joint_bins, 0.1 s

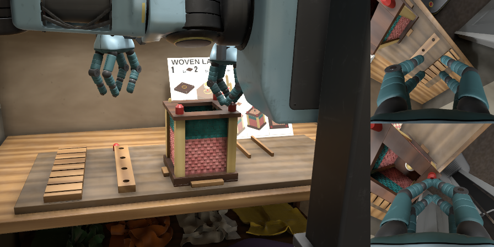R joints 105 -4 -95 99 -76 82 52, 308 112 229, 0 -1 -100, -66 -75 0, 0, tips 19 -6 131, 19 6 131, -19 6 131, -19 -6 131. L joints 73 97 -62 131 99 -97 -6, 330 364 255, 0 0 -100, -75 66 0, 30, tips 18 23 131, 19 -23 131, -19 -23 131, -19 23 131. Torso joints 732. Base. Camera -502 333 414, 95 -14 -28, -15 -99 0

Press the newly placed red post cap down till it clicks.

127 128 127 128 127 127 128 0 128 123 131 128 135 132 128 135 132 128 121 132 128 128 128 128 128 128 128 68 128 128 128 128 128 128 128 128 128 128 128 128 128 128 128 128
